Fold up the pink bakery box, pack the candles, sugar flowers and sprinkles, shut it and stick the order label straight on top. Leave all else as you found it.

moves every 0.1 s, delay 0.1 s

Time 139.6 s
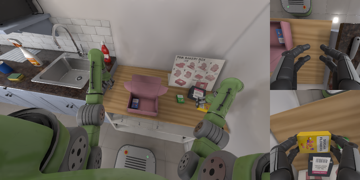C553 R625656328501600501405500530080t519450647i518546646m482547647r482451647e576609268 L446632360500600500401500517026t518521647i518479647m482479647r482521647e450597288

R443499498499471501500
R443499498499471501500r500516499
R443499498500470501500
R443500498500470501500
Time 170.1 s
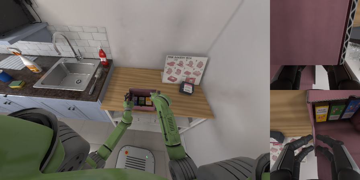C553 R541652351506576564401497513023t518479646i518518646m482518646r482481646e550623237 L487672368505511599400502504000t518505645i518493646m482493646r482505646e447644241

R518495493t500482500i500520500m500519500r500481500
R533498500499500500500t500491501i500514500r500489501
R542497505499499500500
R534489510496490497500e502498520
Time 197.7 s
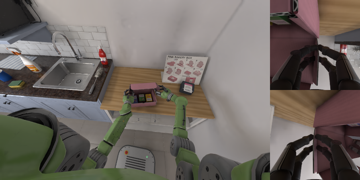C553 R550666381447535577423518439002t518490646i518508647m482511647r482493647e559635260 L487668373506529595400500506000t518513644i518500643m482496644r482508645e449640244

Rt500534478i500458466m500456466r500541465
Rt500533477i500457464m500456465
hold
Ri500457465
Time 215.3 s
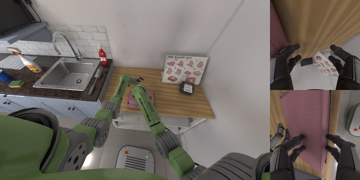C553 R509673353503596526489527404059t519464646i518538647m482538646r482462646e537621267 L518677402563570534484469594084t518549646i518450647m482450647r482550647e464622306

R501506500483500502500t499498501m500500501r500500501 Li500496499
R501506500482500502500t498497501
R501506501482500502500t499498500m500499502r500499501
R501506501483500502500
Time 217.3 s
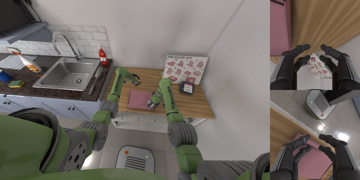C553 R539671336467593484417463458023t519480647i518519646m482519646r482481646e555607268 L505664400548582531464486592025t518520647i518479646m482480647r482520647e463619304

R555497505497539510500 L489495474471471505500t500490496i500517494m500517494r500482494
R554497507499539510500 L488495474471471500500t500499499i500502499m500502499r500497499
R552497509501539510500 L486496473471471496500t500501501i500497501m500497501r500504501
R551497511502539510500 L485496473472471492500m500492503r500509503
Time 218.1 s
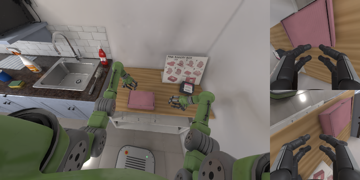C553 R583669346450577540440436548024t519480647i518520647m482520646r482480647e569610258 L494661378550587496416549524020t518518646i518482646m482482646r482518647e456611302

R546499520509540506500 L496499492493493494500
R545500523510540504500
R544501525511539502500
R539502525510537500500
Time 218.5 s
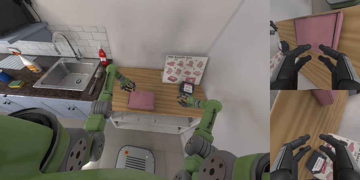C553 R603669356476567571479425563024t519480647i518520647m482520646r482480647e568615254 L493660375557582493419558509020t518518646i518482647m482482646r482518647e454611302

R534501524510534499500
R528501522509530499500
R524502521508527498500
R521502521507525497500
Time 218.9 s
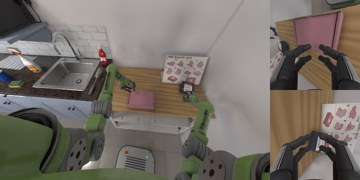C553 R619670366511557581509418556024t519480647i518520647m482520646r482480647e566618255 L493660375557582493419558509020t518518646i518482647m482482646r482518647e454611301

R519502520506523497500
R511501514504515498500
R502499507502506498500
hold
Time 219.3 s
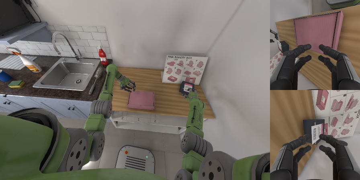C553 R627671373534551579521414546024t519480647i518520647m482520646r482480647e566616260 L493661374557582493419558509020t518518646i518482647m482482646r482518647e454611301

R498498499 L499499498
hold
hold
L499500499
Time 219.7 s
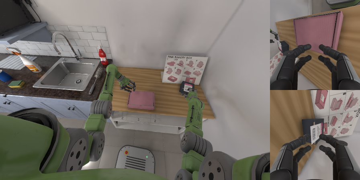C553 R627670373535550579520414546024t519480647i518520647m482520646r482480647e566616260 L493660375557582493419558509020t518518646i518482647m482482646r482518647e454611301

R498499500 L499499498
R498499500 L499499498
hold
R499499499
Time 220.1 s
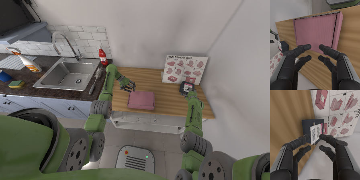C553 R626670373535550579520414546024t519480647i518520647m482520646r482480647e566616260 L493660374557582493419558509020t518518646i518482647m482482646r482518647e454611301

hold
R501503502t500506499i500495500m500496500r500505500
R504512508501500500500
R506517513t500506500i500495500m500496500r500505500
R506518514t500504500i500495500m500496500r500505500
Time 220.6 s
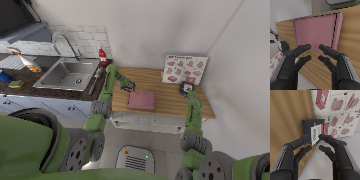C553 R627674376535550579520413546015t519485646i518516647m482517646r482484647e568618264 L493660374557582493419558509020t518518646i518482647m482482646r482518647e454611301

R507513514t500504500i500495500m500496500r500505500
R507507514t500505500i500495500m500496500r500505500
R505502511t500505500i500495500m500496500r500505500 L499499498
R502500505t500504500i500495500m500496500r500505500
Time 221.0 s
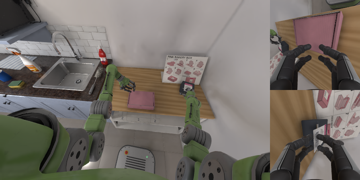C553 R630679382535550580520413545005t519490646i518511647m482513646r482489647e572618271 L492661374557582493419557509020t518518646i518482647m482482646r482518647e454611301

Rt500505500i500495500m500495500r500505500
Ri500499500m500495500r500505500
Ri500500499m500495500
Rt500503498i500494497m500497498r500504497
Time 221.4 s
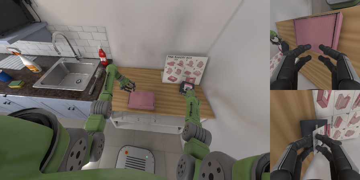C553 R630679383535550580520413545000t519494647i518509648m482509647r482493647e572618271 L492660374557582493419558509020t518518646i518482647m482482646r482518647e454611301

Rt500504497i500489495m500493496r500508496
Ri500489496
Ri500491497r500507497
R499496498 L502499498500499500500
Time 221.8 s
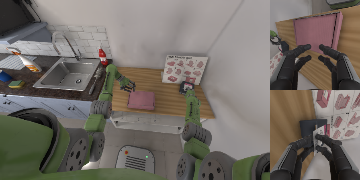C553 R631679383535549580520413545000t519494646i518508647m482508646r482494646e572618271 L492661374557582493419558509020t518518646i518482647m482482646r482518647e454611301

R498491496m500494498 L507499496
R497484494 L508499495500499500500
R497478492r500505498
R498471493
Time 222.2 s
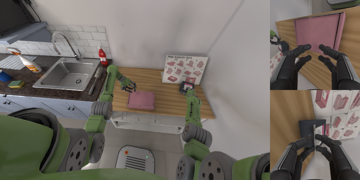C553 R630673381535550579520413546000t519494646i518507647m482508646r482495646e570616268 L495660373557582494419557508020t518518646i518482647m482482646r482518647e455612299

R497468494
R496465495 L500500499
R494466495
R484472494
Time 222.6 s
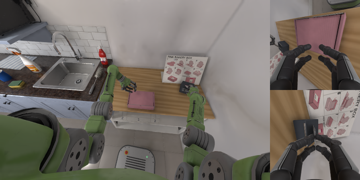C553 R629661379535550579520413545000t519494646i518507647m482508646r482495646e568612264 L495660373557582494419558508020t518518646i518482647m482482646r482518647e455612300

R468481494500498501500
R453490494500496500500e480502482
R445495494500495500500
R442498494500495500500
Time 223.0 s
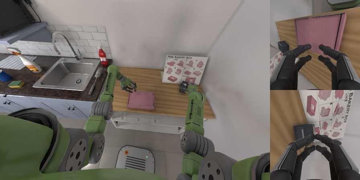C553 R611654377531550581518414547000t519494646i518507647m482508646r482495646e560611256 L495660373557582494419558508020t518518646i518482647m482482646r482518647e455612300

R441497494501495500500
R442498493501495500500
R442498492500495500500
R442499492500495500500
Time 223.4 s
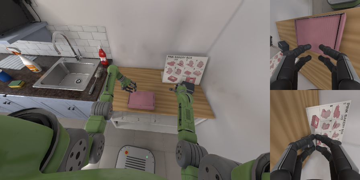C553 R590653375527550583515413547000t519494646i518507647m482508646r482495646e553610248 L495660373557582494419558508020t518518646i518482647m482482646r482518647e455612300

R443499491500495500500
R443499490500494500500
R443499489501494501500
R443500487500495501500
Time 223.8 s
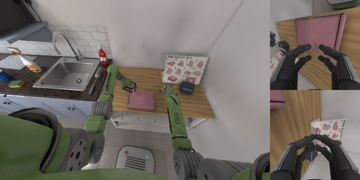C553 R566653371521550584512413548000t519494646i518507647m482508646r482495646e550611241 L495660373557582494419558508020t518518646i518482647m482482646r482518647e455612300

R443501485500495500500
R444501484500495500500
R445502483500495500500
R448502482500495500500
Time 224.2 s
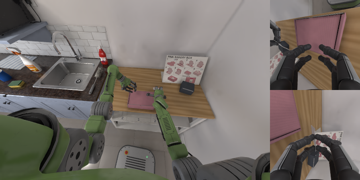C553 R542653365515550585509413549000t519494646i518507647m482508646r482495646e550613236 L495660373557582494419558508020t518518646i518482647m482482646r482518647e455612300

R454502484500495501500t500503499m500493497
R459503486500496501500
R462502488500496500500
R470501491500497500500
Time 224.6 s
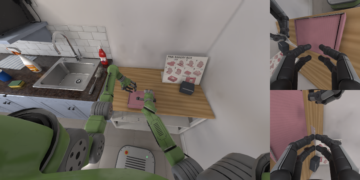C553 R523655359510550586506413549000t519494646i518507647m482508646r482495646e549614236 L495660373557582494419558508020t518518646i518482647m482482646r482518647e455612300

R485501495
hold
R500499499
hold
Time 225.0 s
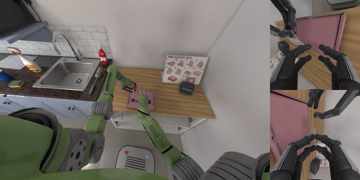C553 R517655357509550586505413550000t519494646i518507647m482508646r482495646e549615236 L495660373557582494419558508020t518518646i518482647m482482646r482518647e455612300

hold
hold
R501499499
R502499498 L501499499
hold
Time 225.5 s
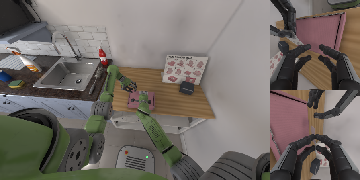C553 R517655357508550586505413550000t519494646i518507647m482508646r482495646e549615236 L495660373557582494419558508020t518518646i518482647m482482646r482518647e455612300

hold
hold
R500504500
R499508500e499507501 Le500499501
R500513500
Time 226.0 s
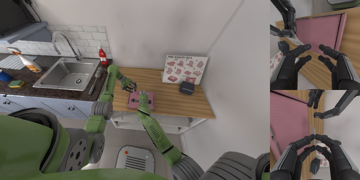C553 R517656357508550586505413550000t519494646i518507647m482508646r482495646e549616236 L495660373557582494419558508020t518518646i518482647m482482646r482518647e455611300

R500517499
R500521495500499500500
R499522490 L502500499
R499521488 L511503498
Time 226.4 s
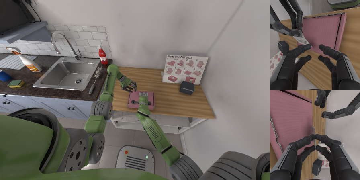C553 R517663356508550586505413550000t519494646i518507647m482508646r482495646e549619235 L496660373557582494419558508020t518518646i518482647m482482646r482518647e456611300

R499520490 L524507496501499500500
R500518492 L539512495
R500516493 L548516494
R500509495 L548517495500500501500
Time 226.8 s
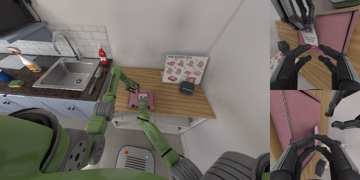C553 R517672353508550586504413550000t519494646i518507647m482508646r482495646e550622234 L507664372557582495419557508020t518518646i518482647m482482646r482518647e461613299

L541518495
L525517496
L510516498
L501514499
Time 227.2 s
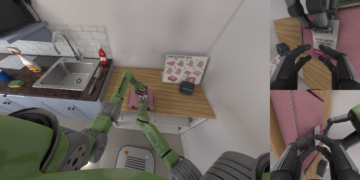C553 R516673352508550586505413550000t519494646i518507647m482508646r482495646e550622234 L521671371556582494418557508020t518518646i518482647m482482646r482518647e466615300

L499511499
L499508498t500502501
L500506498t500505502
Lr500505502
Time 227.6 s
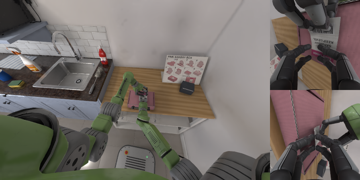C553 R517673352508550586504413550000t519494646i518507647m482508646r482495646e550622234 L521674372557582495418557508015t519513645i518482647m482482646r482514645e466616301

Lt500507503r500506502
Rt500503499i500495498m500495497r500504498 Lt500508503r500507502
Rt500501499i500498499m500498499r500501499 Lt499509504r500508503
R500497500t500499500i500501500m500501500r500499500 Lt499510504r500509503
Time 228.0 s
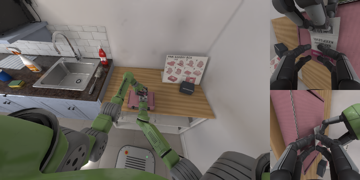C553 R517673352508550586505413550000t519494646i518507647m482507646r482494646e550622235 L521674372557582495418557508016t519514645i518482647m482482646r482514645e466616301

R500495500t500499500i500502500m500502500r500499500 Lt499511504r500509503
R500494501t500498500i500503500m500503500r500499500 Lt499511504r500509503
R500495502t500498499i500503500m500503500r500499499 Lt499512504r500510503
R500495502t500495499i500506500m500506500r500494499
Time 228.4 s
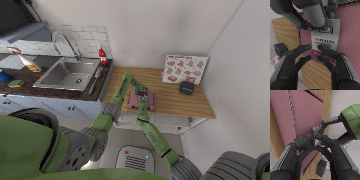C553 R517672353508550586505413550003t519490647i518509647m482509646r482491647e550622235 L522674372557582495418557508017t519515646i518482647m482482646r482515646e466615301

R500494502t500489499i500511500m500511501r500488499 Lt499513503r500510503
R500494501t500489499m500509501r500488498 Lr500511502
R500496497t500491499r500490498 Lt499513503
R499498492 L499507498500500500500t500513503r500511503
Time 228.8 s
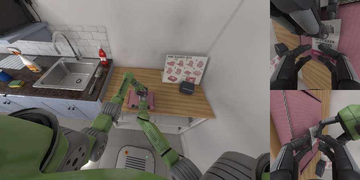C553 R517670354508550586505413550025t519478646i518518647m482519647r482478647e550621235 L522674372557582495418557508018t518516646i518482647m482482646r482516646e466615301

R499499490t500500499i500496499m500497499r500501498
R499500487t500514496i500481493m500482493r500520494 L499507497t500514504r500511503
R499500485t500527490i500466482m500466483r500536484 Lt499514504
R501499485t500534483i500458471m500458472r500545473
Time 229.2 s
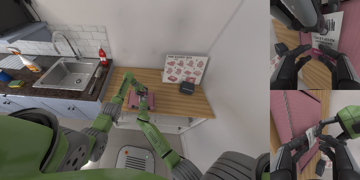C553 R516670351508550587505413549012t519481645i518509643m482510643r482483645e551621232 L522674372557582495418557508019t519517646i518482647m482482646r482517646e466616300

R512499482t500519490i500477485m500477485r500527484 Lt499514503r500511503
R523498478t500509496i500488494m500487493r500518491e515499474 Lt499514503e500501500
R531499475500501500500t500502500i500496500m500495498r500508497
R532500476t500497502i500504503m500501501r500501500
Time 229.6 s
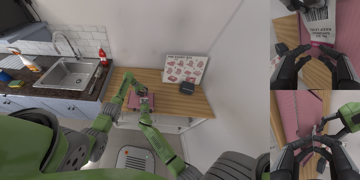C553 R522670344506550586505413550000t519490642i518500639m482502641r482491643e557620223 L522673372557582495418557508019t518517646i518482647m482482646r482518646e466615301

R522500484t499494502i500507504m500504501r500496500
Rt500493502i500509503m500506502r500493501 Lt500511503
Rt500493502i500509503m500507502r500492502
Ri500507502m500509503r500493502 Lt500510503
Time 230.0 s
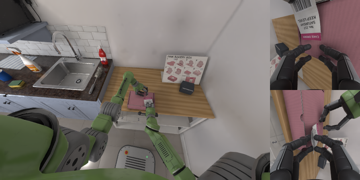C553 R529670339507550586505413549008t519483645i518507643m482506642r482487644e558618219 L522673372557582496418557508021t518519646i518482647m482482646r482519647e466615301

Rt500497501i500506502m500508503r500495502
Rr500496501 Lt500510503
R500501501t500498500i500504501m500504501 Lt501510503
Rt500502500i500499500m500499500r500501499 Lt501509503
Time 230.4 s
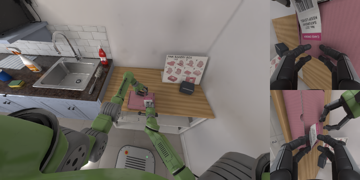C553 R529670339508550586505413549018t519479646i518514645m482515645r482480646e558619219 L522673372557582496418557508021t518519646i518482647m482482646r482518647e466615301

Rt500504499i500496499m500496499r500505498
Rt500505499i500493498m500493498r500507498
Rt500501500i500497500m500497500r500504500 Lt501508503
hold
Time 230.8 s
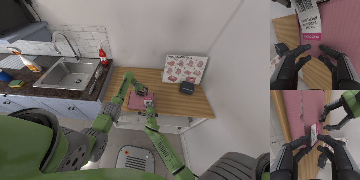C553 R529670339508550586505413549011t519484645i518510644m482511644r482484645e558619219 L522673372557582496418557508020t518518646i518482647m482482646r482518647e466615301

R503507497t500500501m500500501 L499507497
R510520492i500499500 L499506496
R513524493i500500501 L499505496
R509515501 L499504496
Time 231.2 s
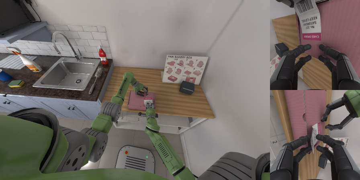C553 R531675338508550586505413549010t519484645i518510645m482511645r482484646e559620217 L522673372557582495418557508020t519517647i518482647m482482646r482518647e466615300

R505506505m500501501 L498503491
R502501504r500499500 L497504481t500508502
Ri500501500r500499500 L497505471t500506501r500508502
Rt499499500m500501500 L497505467r500507502
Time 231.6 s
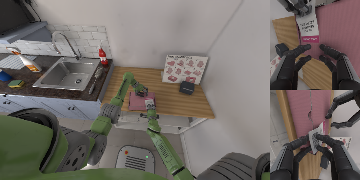C553 R533678338508550586505413550011t519483646i518511646m482512646r482485645e557621218 L521673367557582496418557508022t519520648i518482647m482482646r482521647e465618294

L497505467t500504501r500506501
L497505468r500505501
L498505475t500503501r500504501
L499504486t500502501
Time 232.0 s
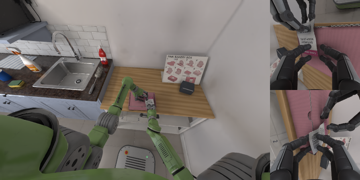C553 R533677339508550586505413550013t518483646i518511646m482512646r482484646e557621218 L521673355557582496418557508023t518520647i518482647m482482646r482521647e462621283

Lr500503501
Lt500502500r500503501
Rt500500501r500499501 Lt500501500r500502501
R501493496t500499501i500502501m500502501r500498501 L498498498t500507500i500495500m500494500r500508501
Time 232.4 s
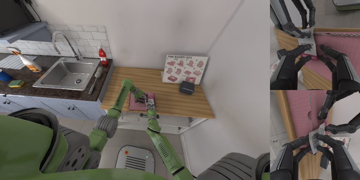C553 R533677339508550586505413550013t518483646i518511646m482512646r482484646e557621218 L521673354557582496418557508022t518520647i518482647m482482646r482520647e462621283

R504480488t500495501i500508501m500508501r500494501e507496485 L496487498t500514500i500489500m500489500r500515500
R510468486t500491500i500515501m500514501r500490500e508497478 L488478500t501514499r500516499
R515460491t500490500i500515500m500515500r500489500e504499478 L475476503t500505499r500506499
R518455497t500492500i500511500r500490500e497502483 L463479505t500498500m500497500r500498499
